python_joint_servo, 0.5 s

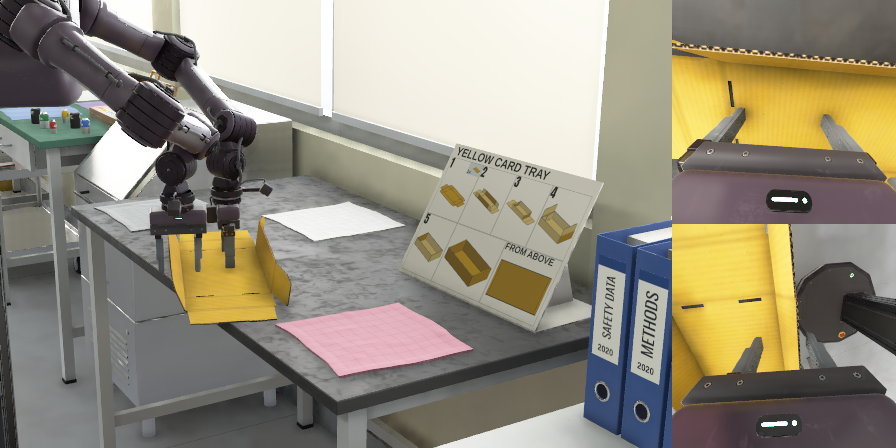R joints 55 34 -96 105 -71 -34 65, 319 -100 850, -1 0 -100, -100 -2 1, 62. L joints 62 21 -101 79 -63 -21 146, 424 77 815, 0 0 -100, 3 -100 0, 110. Torso joints 859. Base. Camera 342 -2146 1523, 14 95 -28, 99 -14 0
right.servo_j([0.964, 0.598, -1.678, 1.829, -1.238, -0.591, 1.139])
right.gripper.move(0.062)
left.servo_j([1.077, 0.374, -1.764, 1.370, -1.102, -0.374, 2.548])
left.gripper.move(0.110)
torso.move(0.859)
base.move(0.000, 0.000, 0.000)

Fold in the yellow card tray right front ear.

right.servo_j([0.956, 0.698, -1.716, 1.856, -1.151, -0.591, 1.046])
right.gripper.move(0.070)
left.servo_j([1.064, 0.367, -1.776, 1.345, -1.080, -0.370, 2.523])
